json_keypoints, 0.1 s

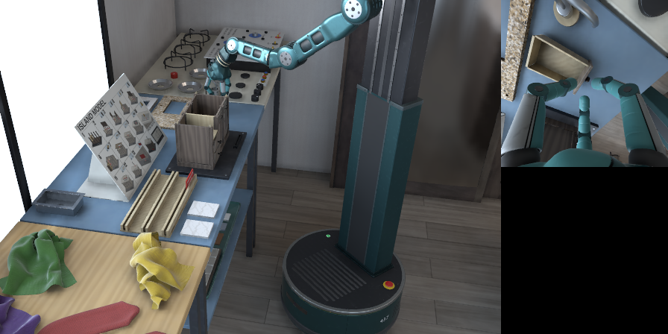R 288 -539 76, 0 0 -100, -70 71 0, 28, tips 0 -22 152, 19 11 152, -19 11 152. Base. Camera 1410 1294 1120, -48 -69 -54, -82 57 1
{"arm": {"points": [287.9, -538.8, 195.7, 304.7, -556.1, 75.7, 271.0, -522.2, 75.6], "thumb": [0.0, -22.4, 152.3], "index": [18.9, 10.9, 152.3], "middle": [-19.4, 11.2, 152.3]}, "base": [0.0, 0.0, 0.000]}

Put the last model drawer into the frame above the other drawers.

{"arm": {"points": [287.8, -537.9, 186.5, 304.5, -555.3, 66.6, 270.8, -521.4, 66.5], "thumb": [0.0, -22.2, 152.2], "index": [18.5, 11.4, 151.8], "middle": [-19.1, 11.1, 152.2]}}
